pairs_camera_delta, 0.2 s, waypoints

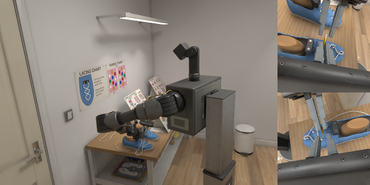R 38 339 1640, -30 89 -36, -89 -12 44, 17. L 19 356 1604, 35 42 84, 90 12 -43, 5. Base. Camera 852, -7 -96 -25

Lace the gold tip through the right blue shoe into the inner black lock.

R: position x=+5 y=-5 z=+10 rotation rx=+0.5 ry=-0.2 rz=+0.5 | L: position x=+1 y=+0 z=+0 rotation rx=-6.7 ry=-4.9 rz=+3.0 grip=-5 | base forward=+0 left=+0 turn_left=+0.0
